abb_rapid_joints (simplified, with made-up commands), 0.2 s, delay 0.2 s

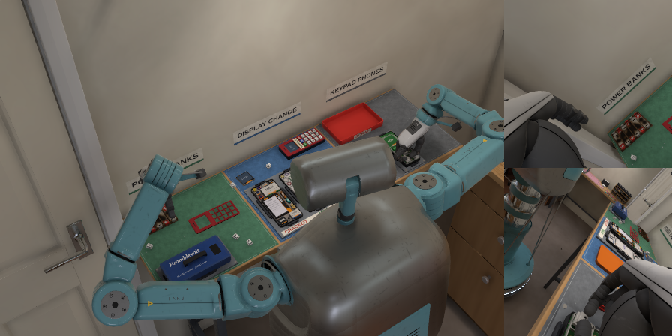R joints 89 88 -97 82 132 -80 -100, 362 -486 27, -3 4 -100, 10 99 4, 2, tips 19 34 106, 19 57 108, 7 45 62. L joints 121 69 -67 123 91 -101 52, 413 299 324, 0 0 -100, -100 0 0, 96, tips 15 12 123, 21 -106 124, 4 -106 125. Torso joints 285. Base. Camera -590 612 1551, 58 -33 -74, -53 -84 -4
T_ROB_R: MoveAbsJ [89.1,88.0,-97.0,81.7,131.9,-79.7,-99.6], v10, fine, tool0;
T_ROB_R: g_MoveTo 2.1;
T_ROB_R: Set_thumb [18.6,34.1,106.4];
T_ROB_R: Set_index [18.7,57.3,108.3];
T_ROB_R: Set_middle [6.7,45.2,62.3];
T_ROB_L: MoveAbsJ [120.6,69.5,-66.9,122.8,90.7,-100.6,52.4], v10, fine, tool0;
T_ROB_L: g_MoveTo 96.0;
T_ROB_L: Set_thumb [15.2,12.0,123.1];
T_ROB_L: Set_index [21.2,-105.7,124.2];
T_ROB_L: Set_middle [4.1,-106.2,125.3];
Set_torso [284.9];
Set_base [0.0,0.0,0.0];

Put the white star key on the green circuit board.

T_ROB_R: MoveAbsJ [88.4,87.8,-97.4,81.5,132.2,-78.6,-100.2], v20, fine, tool0;
T_ROB_R: g_MoveTo 0.0;
T_ROB_R: Set_thumb [19.3,40.2,103.4];
T_ROB_R: Set_index [19.5,52.7,105.5];
T_ROB_R: Set_middle [6.7,45.2,62.2];
Set_base [0.1,0.0,0.0];
